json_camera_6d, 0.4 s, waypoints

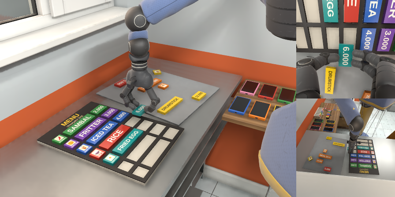R -30 43 1167, 1 88 47, -86 -23 45, 32, tips 0 -28 159, 15 26 160, -15 26 160. Base. Camera 661, 0 -87 -49
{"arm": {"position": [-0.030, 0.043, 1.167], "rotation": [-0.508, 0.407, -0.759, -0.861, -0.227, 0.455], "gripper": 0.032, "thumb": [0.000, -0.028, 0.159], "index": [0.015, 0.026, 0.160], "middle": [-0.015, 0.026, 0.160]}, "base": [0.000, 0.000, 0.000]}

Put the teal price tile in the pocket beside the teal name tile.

{"arm": {"position": [-0.015, 0.073, 1.120], "rotation": [-0.474, 0.403, -0.783, -0.880, -0.196, 0.432], "gripper": 0.017, "thumb": [0.000, -0.023, 0.156], "index": [0.015, 0.022, 0.159], "middle": [-0.015, 0.023, 0.159]}, "base": [0.000, 0.000, -0.001]}
